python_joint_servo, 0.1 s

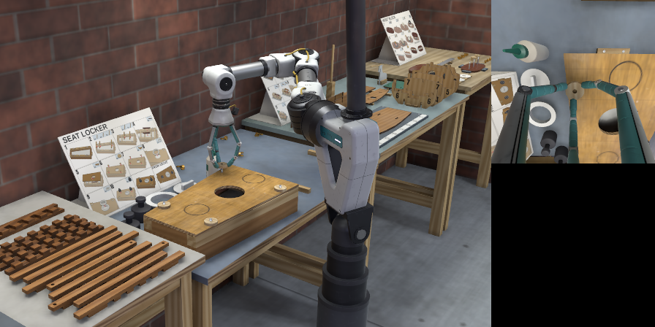R joints 77 123 -71 127 -80 86 95, 228 -477 133, 1 1 -100, -1 100 1, 33, tips 0 -20 199, 22 13 199, -20 12 199. Torso joints 283. Base. Camera 995 1454 971, -38 -85 -37, -92 40 1
arm.servo_j([1.338, 2.154, -1.232, 2.221, -1.390, 1.506, 1.655])
arm.gripper.move(0.033)
arm.move_thumb(0.000, -0.020, 0.199)
arm.move_index(0.022, 0.013, 0.199)
arm.move_middle(-0.020, 0.012, 0.199)
torso.move(0.283)
base.move(0.000, 0.000, 0.000)

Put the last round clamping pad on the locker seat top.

arm.servo_j([1.337, 2.153, -1.238, 2.222, -1.394, 1.501, 1.656])
arm.gripper.move(0.019)
arm.move_thumb(0.000, -0.016, 0.198)
arm.move_index(0.014, 0.009, 0.197)
arm.move_middle(-0.013, 0.010, 0.197)
